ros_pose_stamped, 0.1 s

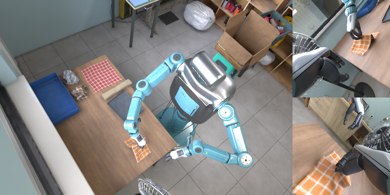R 572 24 63, 0 -1 -100, -8 100 -1, 0, tips 15 37 126, 21 50 125, 5 51 125. L 472 230 118, 16 -5 -99, -93 34 -17, 30, tips 15 -24 124, 22 -69 125, 4 -70 125. Base. Camera 948 261 1505, -39 -31 -87, -78 61 13
right_pose: {position: {x: 0.5716, y: 0.0242, z: 0.0635}, orientation: {x: 0.038, y: -0.999, z: 0.004, w: 0.001}}
right_gripper: {position: 0.0000}
right_thumb: {thumb_x: 0.0152, thumb_y: 0.0368, thumb_z: 0.1257}
right_index: {index_x: 0.0209, index_y: 0.0497, index_z: 0.1254}
right_middle: {middle_x: 0.0045, middle_y: 0.0508, middle_z: 0.1254}
left_pose: {position: {x: 0.4718, y: 0.2299, z: 0.1182}, orientation: {x: -0.572, y: 0.816, z: -0.068, w: 0.051}}
left_gripper: {position: 0.0299}
left_thumb: {thumb_x: 0.0150, thumb_y: -0.0243, thumb_z: 0.1241}
left_index: {index_x: 0.0215, index_y: -0.0688, index_z: 0.1252}
left_middle: {middle_x: 0.0037, middle_y: -0.0697, middle_z: 0.1250}
base: {forward: 0.0000, left: 0.0000, turn_left: 0.000}

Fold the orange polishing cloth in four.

right_pose: {position: {x: 0.5715, y: 0.0242, z: 0.0745}, orientation: {x: 0.038, y: -0.999, z: 0.003, w: 0.001}}
right_thumb: {thumb_x: 0.0181, thumb_y: 0.0687, thumb_z: 0.1118}
right_index: {index_x: 0.0189, index_y: 0.0305, index_z: 0.1167}
right_middle: {middle_x: 0.0049, middle_y: 0.0425, middle_z: 0.1210}
left_pose: {position: {x: 0.4718, y: 0.2297, z: 0.1180}, orientation: {x: -0.572, y: 0.816, z: -0.068, w: 0.051}}
left_gripper: {position: 0.0300}
left_thumb: {thumb_x: 0.0151, thumb_y: -0.0245, thumb_z: 0.1242}
left_index: {index_x: 0.0215, index_y: -0.0684, index_z: 0.1252}
left_middle: {middle_x: 0.0037, middle_y: -0.0692, middle_z: 0.1249}
base: {forward: -0.0001, left: 0.0000, turn_left: 0.000}
